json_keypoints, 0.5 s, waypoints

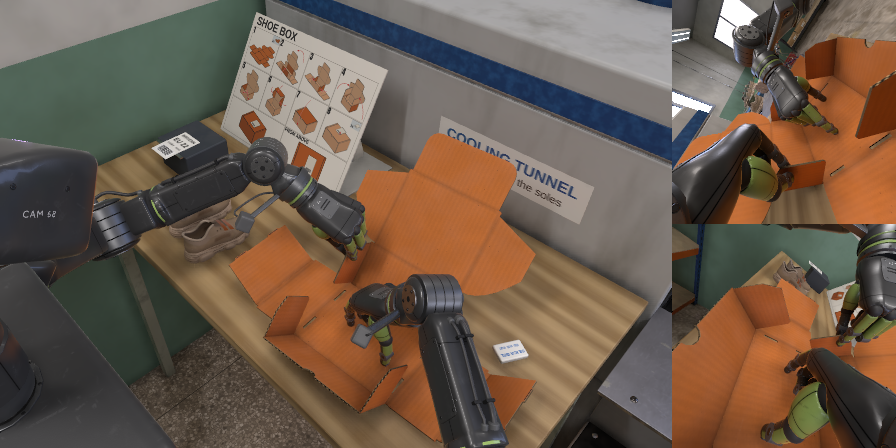R 473 2 16, -1 0 -100, 18 98 0, 53, tips 16 1 125, 16 95 126, 6 44 73, -9 40 65, -21 39 58. L 544 111 90, 36 -11 -93, -12 98 -17, 0, tips 14 -38 124, 17 -50 125, 7 -44 63, -10 -42 57, -22 -41 51. Base. Camera 49 -343 770, 53 52 -67, 70 -71 0
{"right": {"points": [473.8, 1.8, 136.4, 465.9, -33.9, 16.4, 479.5, 38.0, 16.4], "thumb": [16.1, 1.1, 124.6], "index": [16.2, 94.6, 125.6], "middle": [6.0, 43.8, 72.6], "ring": [-9.5, 40.4, 64.8], "little": [-21.2, 39.3, 58.3]}, "left": {"points": [500.8, 124.6, 200.8, 542.5, 120.7, 87.9, 544.9, 101.1, 91.2], "thumb": [13.7, -38.4, 123.6], "index": [16.8, -50.2, 125.1], "middle": [6.6, -44.4, 63.3], "ring": [-10.3, -41.8, 56.8], "little": [-21.5, -40.7, 51.4]}, "base": [0.0, 0.0, 0.000]}

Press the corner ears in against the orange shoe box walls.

{"right": {"points": [475.0, -0.4, 127.0, 466.1, -37.9, 7.6, 480.0, 34.2, 6.4], "thumb": [15.1, 1.1, 124.6], "index": [15.2, 92.6, 125.6], "middle": [6.0, 43.9, 72.0], "ring": [-9.5, 40.4, 64.9], "little": [-21.0, 39.3, 58.3]}, "left": {"points": [454.0, 129.4, 172.1, 500.2, 121.2, 61.2, 502.1, 101.6, 65.3], "thumb": [18.3, -57.9, 115.9], "index": [21.0, -29.6, 115.6], "middle": [6.6, -44.5, 63.2], "ring": [-9.6, -41.3, 57.0], "little": [-21.5, -41.7, 50.5]}, "base": [0.1, 0.0, 0.000]}
